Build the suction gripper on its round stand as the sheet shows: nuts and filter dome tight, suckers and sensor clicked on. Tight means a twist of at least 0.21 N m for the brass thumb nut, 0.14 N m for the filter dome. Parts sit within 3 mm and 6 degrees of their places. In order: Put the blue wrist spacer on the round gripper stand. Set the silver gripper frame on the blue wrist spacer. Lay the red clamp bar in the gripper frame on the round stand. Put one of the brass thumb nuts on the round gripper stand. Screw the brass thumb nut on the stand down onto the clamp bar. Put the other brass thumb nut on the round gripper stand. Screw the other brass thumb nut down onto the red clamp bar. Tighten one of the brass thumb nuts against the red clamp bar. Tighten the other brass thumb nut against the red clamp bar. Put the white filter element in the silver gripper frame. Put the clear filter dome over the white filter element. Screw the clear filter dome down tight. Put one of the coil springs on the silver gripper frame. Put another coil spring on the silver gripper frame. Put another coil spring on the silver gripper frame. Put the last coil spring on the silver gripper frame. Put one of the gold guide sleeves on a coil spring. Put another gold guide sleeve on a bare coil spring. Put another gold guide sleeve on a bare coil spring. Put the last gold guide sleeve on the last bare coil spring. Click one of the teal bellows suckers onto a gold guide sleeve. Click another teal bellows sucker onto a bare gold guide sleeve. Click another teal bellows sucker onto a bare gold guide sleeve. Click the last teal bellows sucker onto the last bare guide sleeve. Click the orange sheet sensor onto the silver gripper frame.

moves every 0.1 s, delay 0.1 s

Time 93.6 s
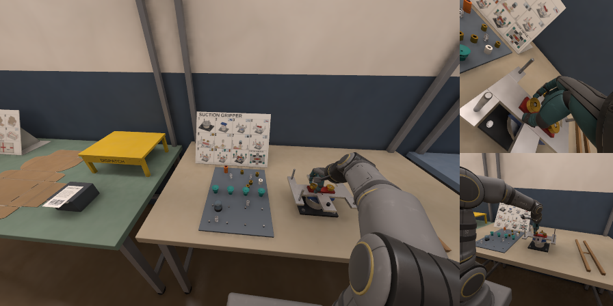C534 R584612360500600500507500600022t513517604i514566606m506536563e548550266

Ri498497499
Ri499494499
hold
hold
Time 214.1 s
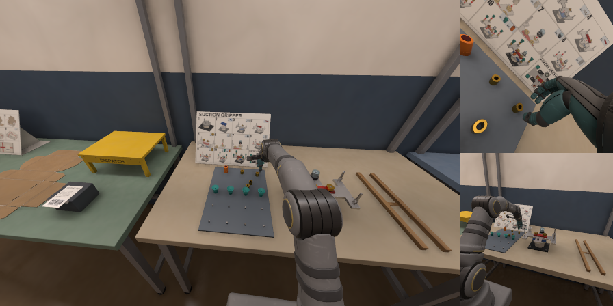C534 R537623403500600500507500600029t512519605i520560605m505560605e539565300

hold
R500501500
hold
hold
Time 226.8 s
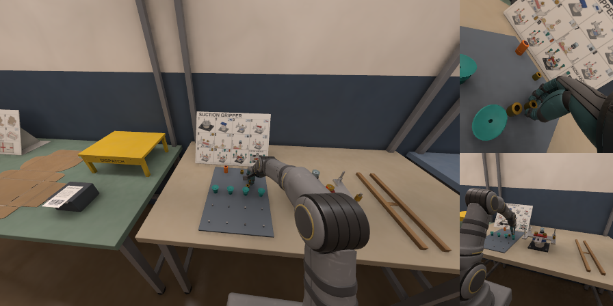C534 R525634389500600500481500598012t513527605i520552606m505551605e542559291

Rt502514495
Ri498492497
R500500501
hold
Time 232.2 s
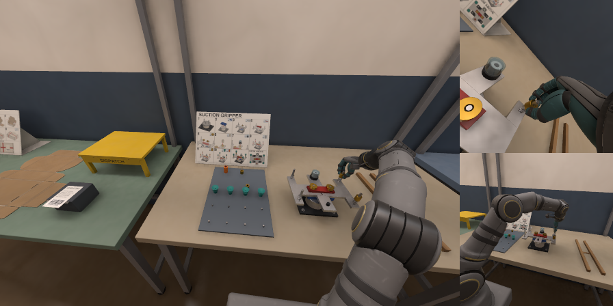C534 R618608374501600503507497600010t513529604i520552605m504550604e567562288

Rm500501500
Rt500498500i500502500m500502500
Rt500498500i500502500m500502500
Rt500495500i500505500m500505500
Rt500494500i500506500m500507500
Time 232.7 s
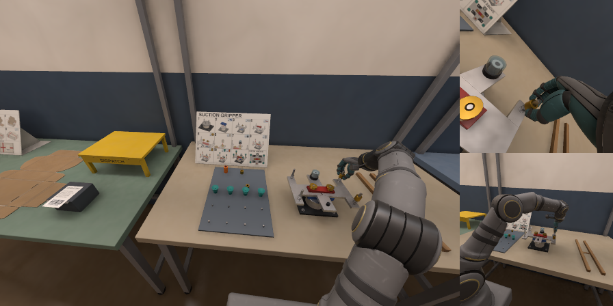C534 R618609374501600503507497600015t513526604i520555605m504552605e567562287

Ri500503500m501505500
hold
Rm501501501
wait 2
R500488500
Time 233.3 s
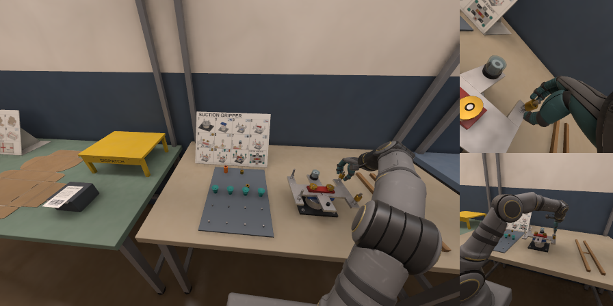C534 R618609374501600503507497600026t512520604i520559605m505558605e567562288

R499476501t500498500i500501500m500502500
R490467502
R477466503500499500500
R459472504500496500500
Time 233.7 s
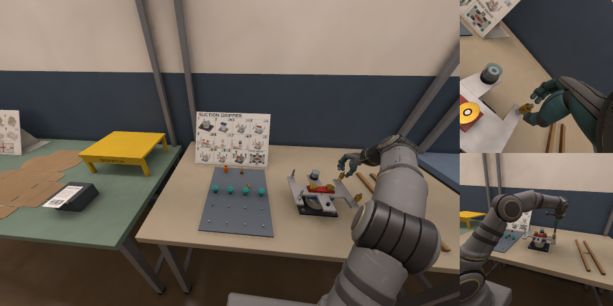C534 R618604374501600503507497600028t512519604i520559605m506560606e567562288

R444480505499491500500
R434488506499487500500
R429493507499484501500
R427497508499482501500
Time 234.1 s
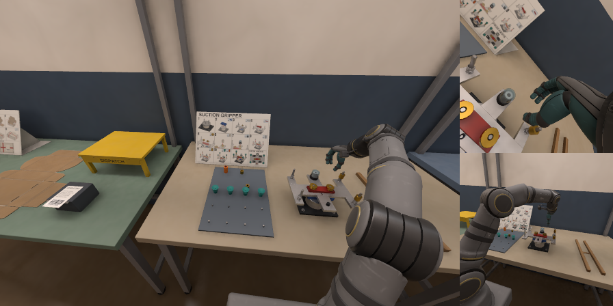C534 R600596375501600502498498600029t512519604i520560605m506560606e561558284

R427500508499481501500
R427504507499481500500
R427506507499481500500
R427509507499482500500
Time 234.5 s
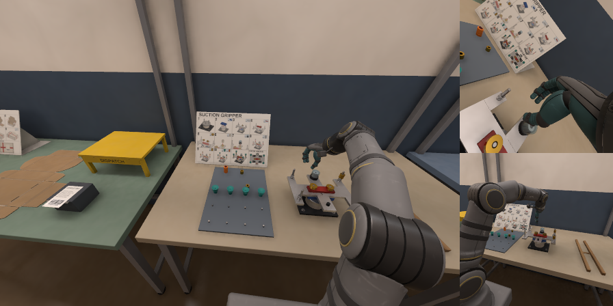C534 R578596377500600502478499598029t512519604i520560605m506560606e555555281

R428511507499482500500
R429514507499482501500
R430517507499481501500
R431521507500481501500
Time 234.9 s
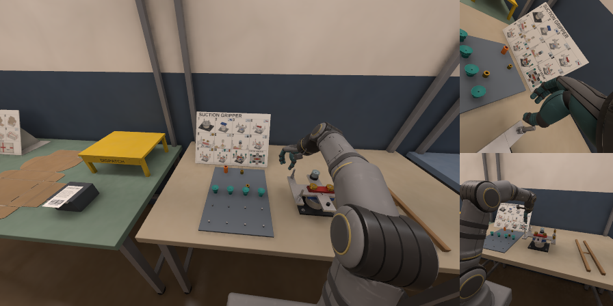C534 R558599379500600501462500593029t512519604i520560605m506560606e551554280

R432526507500481500500
R435532506499482500500
R439538506499483500500
R448546505499487500500
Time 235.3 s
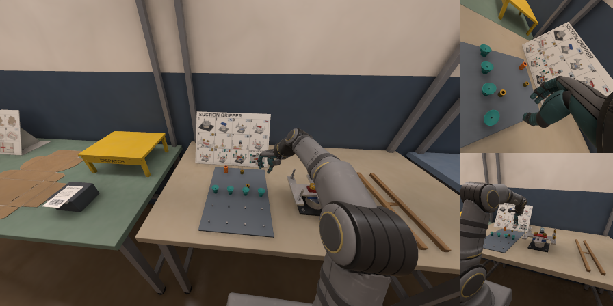C534 R537606381500600500444500583029t512519604i520560605m506560606e548555283

R459552504500491500500
R472551502
R484543501
R493529500
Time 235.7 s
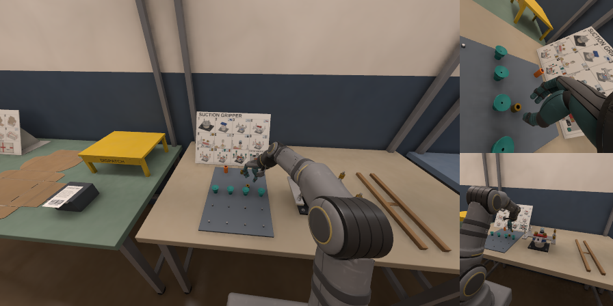C534 R522623382501600499435501576029t512519604i520560605m506560606e547558288

hold
hold
hold
hold
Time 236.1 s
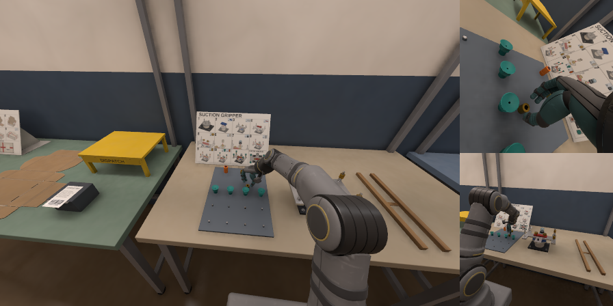C534 R521629382501600500435501576029t512519604i520560605m506560606e547559290

R499506500500500501500
R498512500t500503500i500497500m500496500
R498517500t500505500i500495500m500494500
R499517500
R500513500t500504500i500495500m500494500
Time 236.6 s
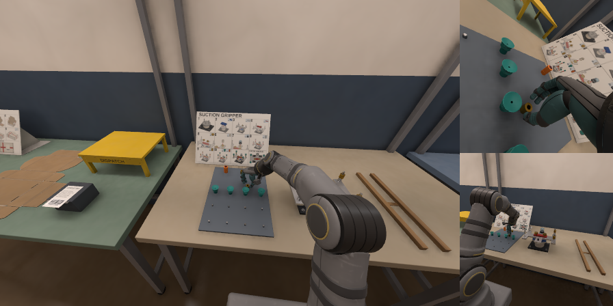C534 R521631382500600500435500576027t512520604i520559605m506559606e547559291

Rt500504500i500495500m500494500
Ri500495500m500494500
Rt500504500i500495500m500494499
Rt501500500m500498499
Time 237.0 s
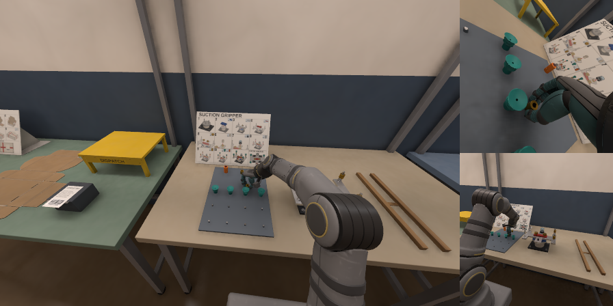C534 R520635382500600500435500576015t512524604i520553605m506552606e548560292

Rt501505498i499498499m500497498
Rt501511496i499496498m499495497
Rt501513496
R501498500t500509498i499497499m500496499
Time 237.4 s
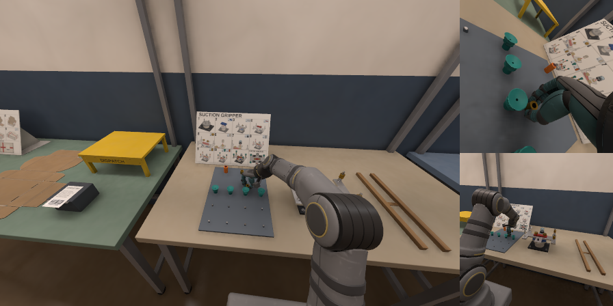C534 R520635382500600500435500576012t513525604i520550605m506549605e548560292

R501490499
R504479498
R511468492500504500500m499495498
R521460486500509500500
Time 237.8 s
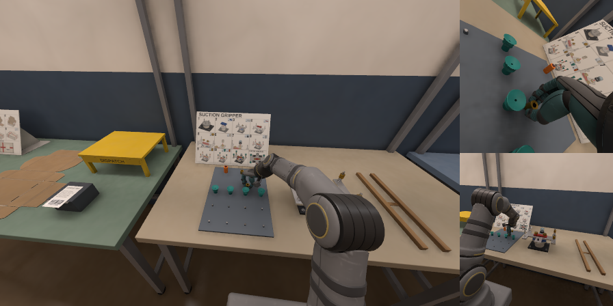C534 R521633382500600500435500576012t513526604i520551605m506550606e548559291

R529457479500516500500
R535457475500520500500
R538459472500523500500
R539461471500524500500t500510497i500495498m500495497
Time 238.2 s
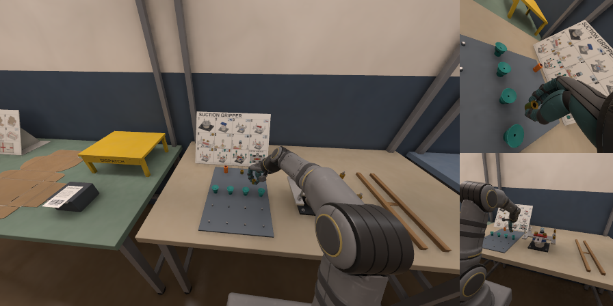C534 R528620377500600500445500583011t513526604i520551605m505549606e547554281

R540463470499525500500t501511497i499494498m500494497
R541464470499525500500t501512496
R542466470499525500500t501513496i499494498m500493497
R543467469500525500500
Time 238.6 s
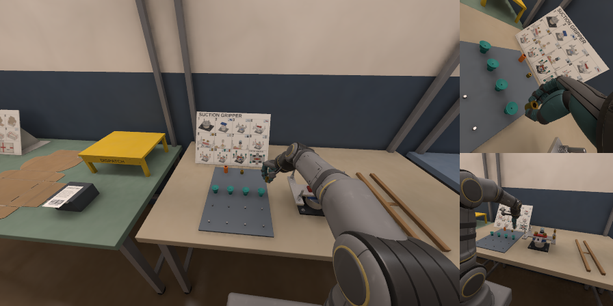C534 R540609368499600500468500595011t512526604i520550605m505549605e544550267

R544469469500524500500
R545470468500524500500
R546475467499520500500
R545482467499515500500
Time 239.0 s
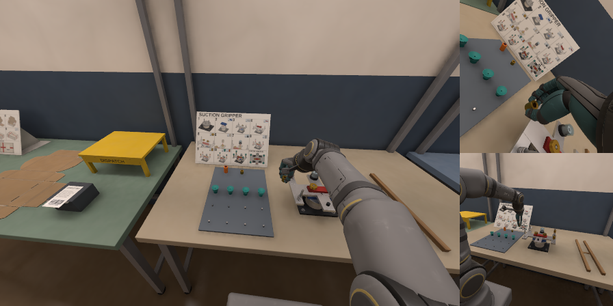C534 R553599359499600501494499600010t512527604i520550605m505549605e542550256

R535495474
R523508484
R511511493t500510497i499495498m500495498
R505508498t500508498i499496499
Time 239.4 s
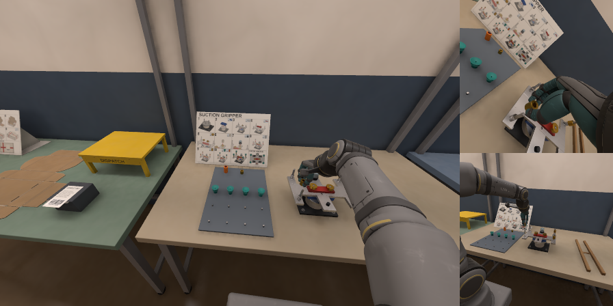C534 R565596350499600500507500600010t512527604i520550605m505549605e540550250

hold
R501501500m500495498
hold
hold
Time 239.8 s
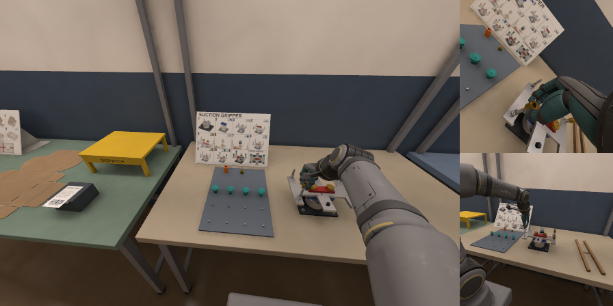C534 R566598349499600500507500600011t512526604i520550605m505549605e540550250

R500501500
R500504500500500499500
R500506500
R500507500
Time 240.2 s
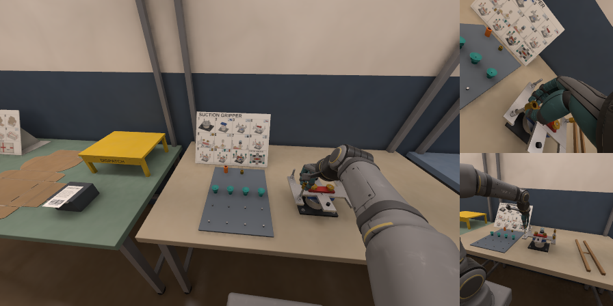C534 R566598349500600500507500600011t512526604i520550605m505549605e540550250

R500508501500500499500
R501508501
R501508501
R501508500
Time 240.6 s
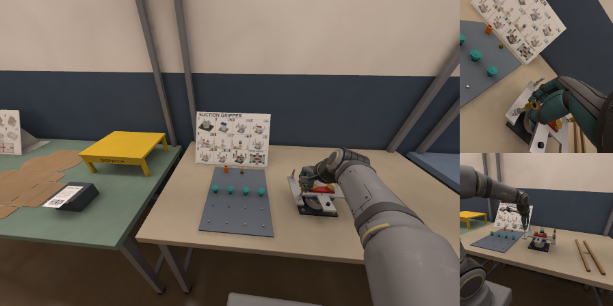C534 R566601349501600500507500600011t512526604i520550605m505549605e540550249

R500508500
R500508500
R500508500
R501508500
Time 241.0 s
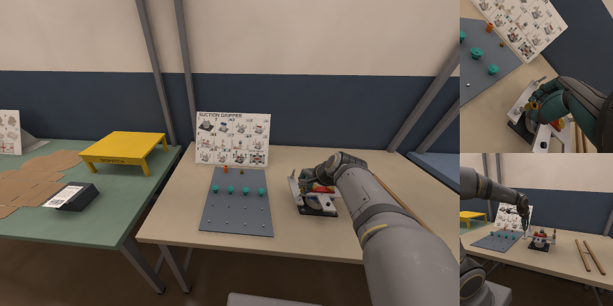C534 R566603349501600500507500600011t512526604i520550605m505549605e540550249

R501508501
R501508501
R501508500
R501508500
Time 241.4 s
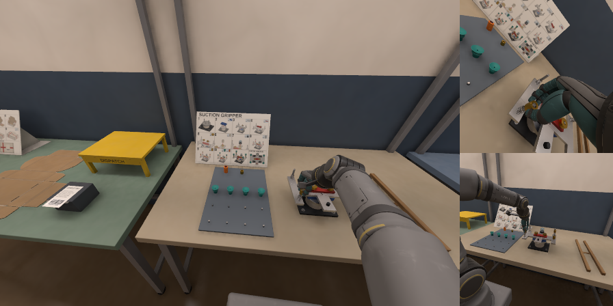C534 R566606349501600500507500600011t512526604i520550605m505549605e540550250

R501508500
R501508501t501509498m500496499
R501506500t501504499i500498499m500498499
Rt500499500i500501500m500500499
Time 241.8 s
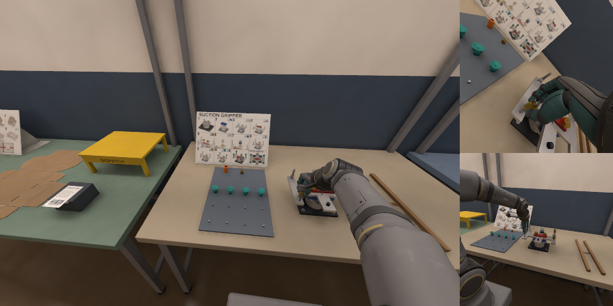C534 R566608349501600500507500600011t512526604i520550605m506549605e541550250

R500502500m500501500
Rt500498500i500502500m500502500
Rt500498500i500502500m500502500
Rt500496500i500504500m500503500
R501500501t500495500i500506500m500507500
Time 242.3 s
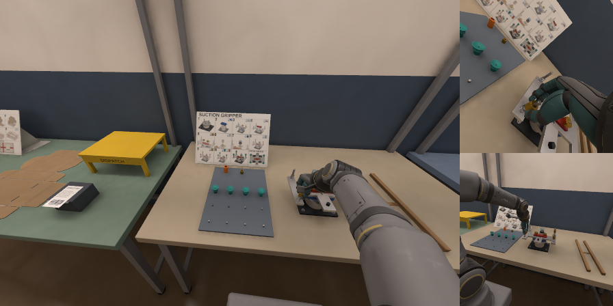C534 R566609349501600500507500600016t512523604i520553605m506552605e541550250

Rt500497500
hold
hold
hold
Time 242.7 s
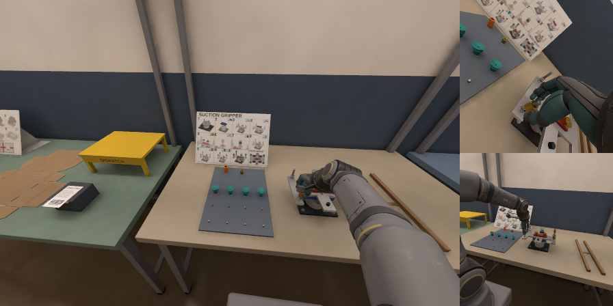C534 R566609349501600500507500600026t512520604i520558605m506559606e541550250

hold
R500498500
R500487500
R499475502t501499500i500502500m500502500
R491470512
R481473524
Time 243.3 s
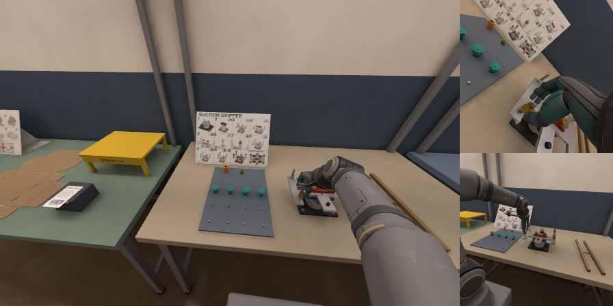C534 R566605349501600500507500600027t512520604i520559605m506559606e540550250

R469486539t500499500
R460498550
R455509557
R452516559
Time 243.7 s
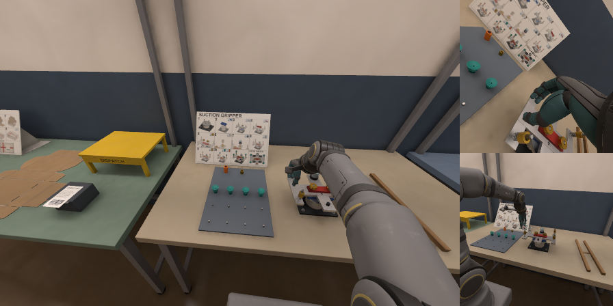C534 R557600360501600500507500600029t513519604i520560605m506561606e542550256

R451521560
R451523559
R452526559
R453527558
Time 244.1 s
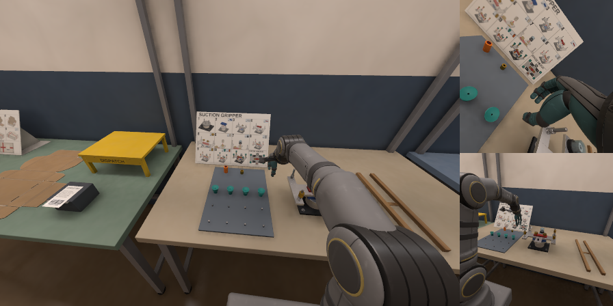C534 R542606378501600499507501600029t513519604i520560605m506561606e545551272

R453530558
R454532557
R455536555
R458539551500501500500
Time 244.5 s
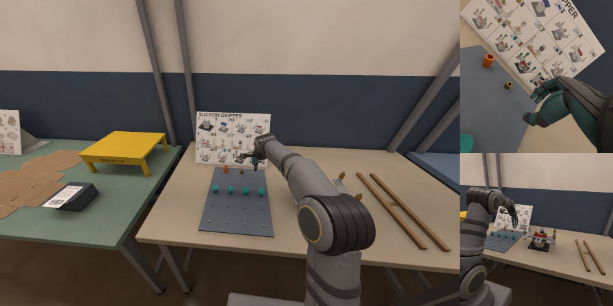C534 R527615395501600499507501600029t513519604i520560605m506561606e543559291

R467539540
R478537528
R489526515501500500500
R496515507
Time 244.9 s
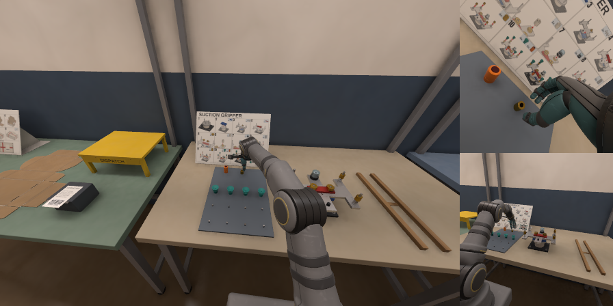C534 R517627407501600499508501600029t513519604i520560605m506561606e538571305

hold
hold
hold
hold
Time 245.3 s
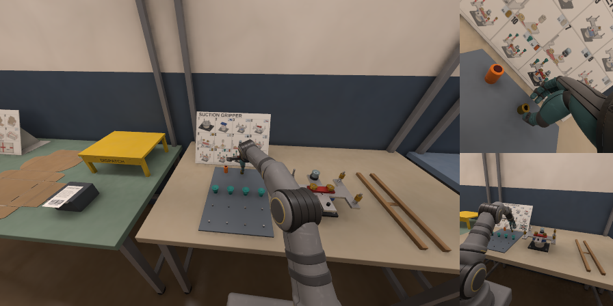C534 R516629409501600499507501600029t513519604i520560605m506561606e537573307

R499504499501500501500
R498510499t500503500i500497500m500496500
R498514499t500505500i500495500m500494500
R499515499
R500511499t500504500i500495500m500494500
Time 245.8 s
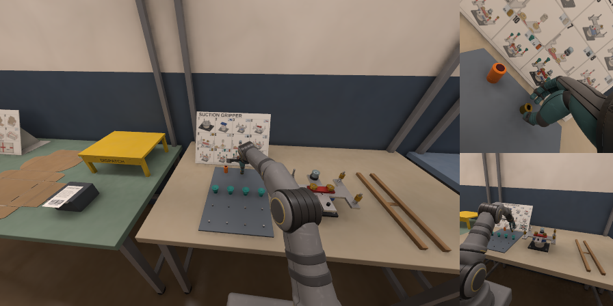C534 R516631408500600500507500600027t513520604i520559605m506559606e537573307

Rt500504500i500495500m500494500
Ri500495500m500494500
Rt500504500i500495500m500494499
Rt500499500i500495500m500499499
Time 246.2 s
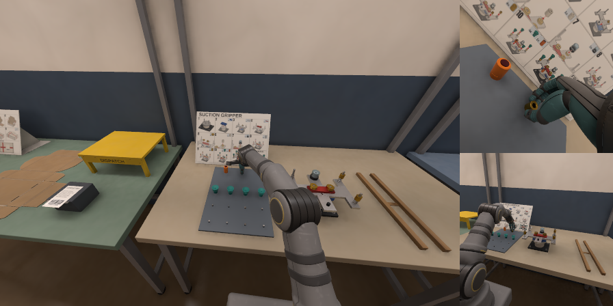C534 R515634408500600500507500600014t513525604i520552605m506551606e536573307

Rt500503499i499499499m499497498
Rt500509498i499498499m499496498
Rt501514496i499497498m499494498
R501498500t501510497i499497499m500496499
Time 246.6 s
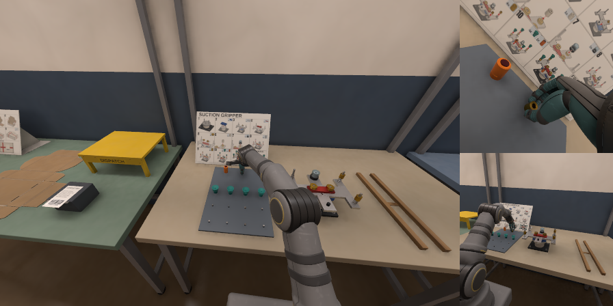C534 R515634408500600500507500600012t513525604i520550605m505550605e536573307

R502489500i499496498m500495498
R505478498i499495499m500494498
R516465491
R529456483t500509498
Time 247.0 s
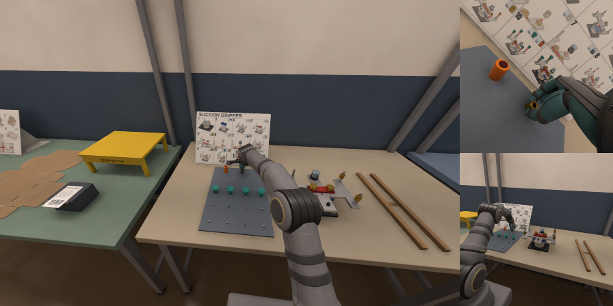C534 R516632408500600500507500600011t513526604i520550605m505550605e537573307

R541452476
R548451472
R553453469t500511497
R555455467t500512496i499495498m500494497
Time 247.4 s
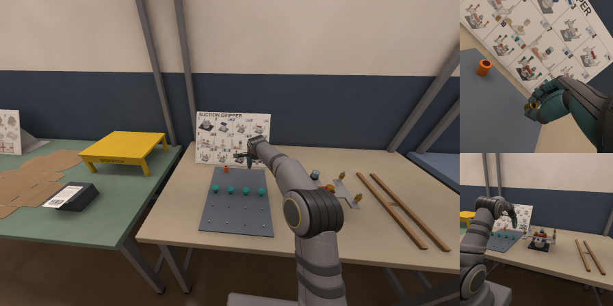C534 R524620404500600501507499600011t513526604i520550605m505549606e542565299

R557457466t500514496i499494498
R558459466
R559462465
R560465465t501513496m499493497
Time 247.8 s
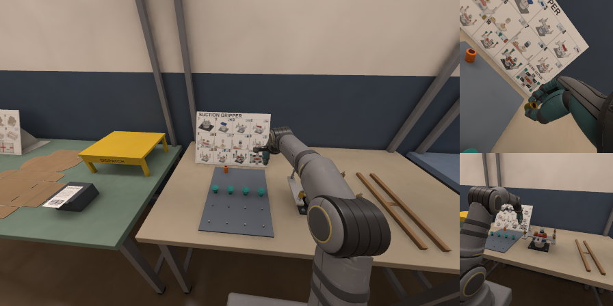C534 R543605392500600501507499600010t513527604i520550605m506549606e548557288

R560471465
R557478466
R544493474
R529506483t500509498i499496499m500495498
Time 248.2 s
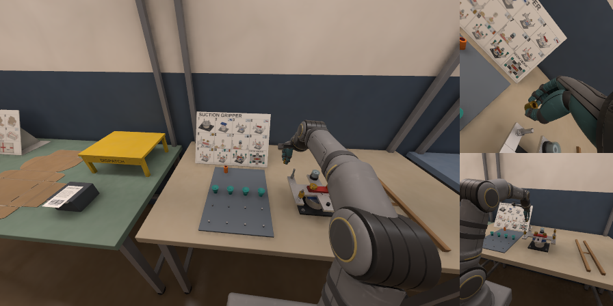C534 R561596382500600501507499600010t513527604i520550605m505549606e550553278

R514511492t500509497i499496498
hold
hold
R501501500
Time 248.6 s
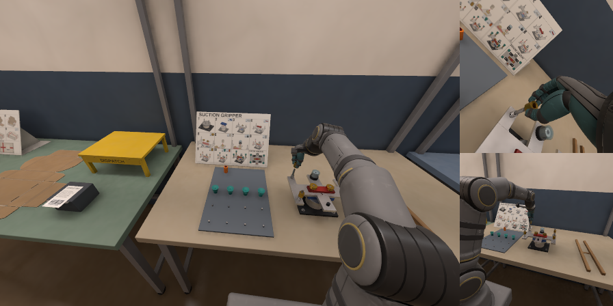C534 R568597378500600500507500600011t512526604i520550605m505549606e551553275

hold
hold
R500501500
R499504501501500498500
R499506501501500496500
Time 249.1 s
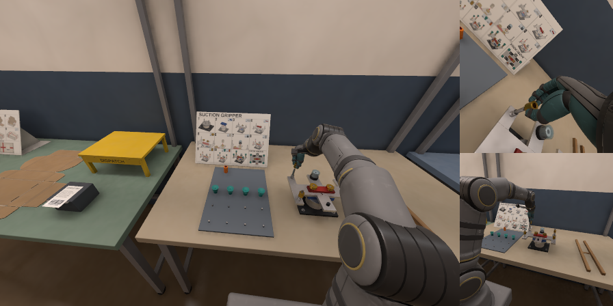C534 R568598378500600500507500600011t512526604i520550605m505549606e551553275

R499507501501499495500
R499507501
R500508500
R500507500500500499500
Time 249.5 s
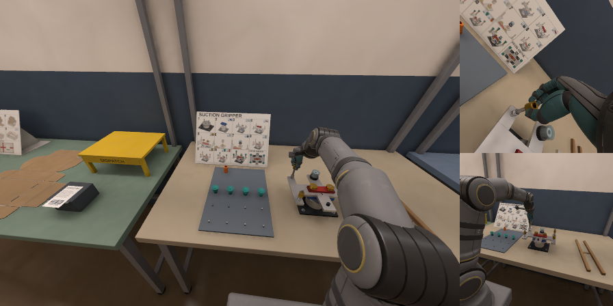C534 R568600378504600501507499600011t512526604i520550605m505549606e550552275

R500508500
R500508500
R500508500
R501507500
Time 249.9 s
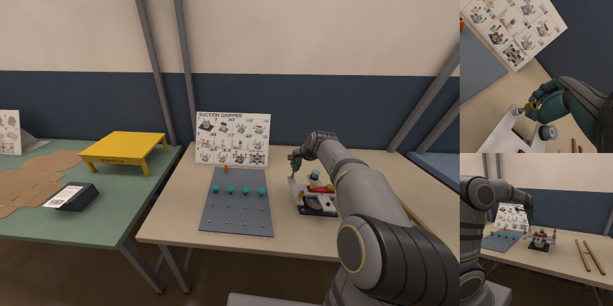C534 R568602378505600501507499600011t512526604i520550605m505549606e550552275

R501508500
R501508500
R500508500
R500507501
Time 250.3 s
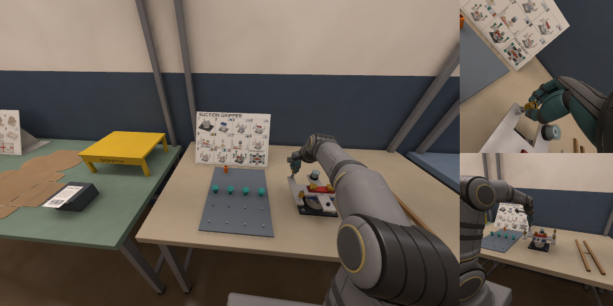C534 R568605378505600501507499600011t512526604i520550605m505549606e550552275

R500508500
R500508500
R501508500t501508498i500497499
R501506501t500504499i500499500m500498499
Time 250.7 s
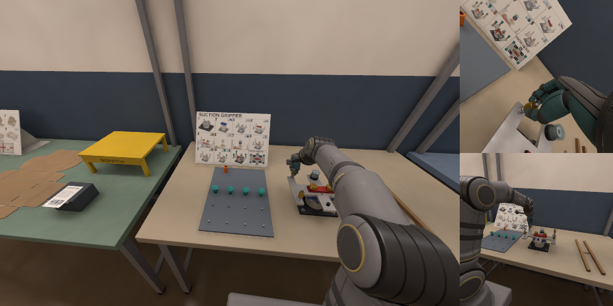C534 R568607378505600501507499600011t512526604i520550605m505549606e550552275

Rt500499500i500501500m500501500
hold
Rt500498500i500502500m500502500
Rt500498500i500502500m500502500
R500500500t500496500i500504500m500504500
Rt500495500i500505500m500507500
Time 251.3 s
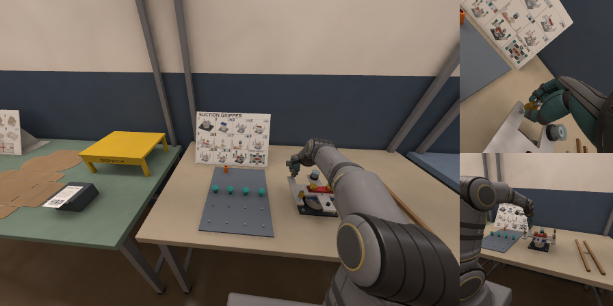C534 R568609378505600501507499600016t512524604i520552605m505552606e550553275

Rt500497500i500505500
hold
hold
hold
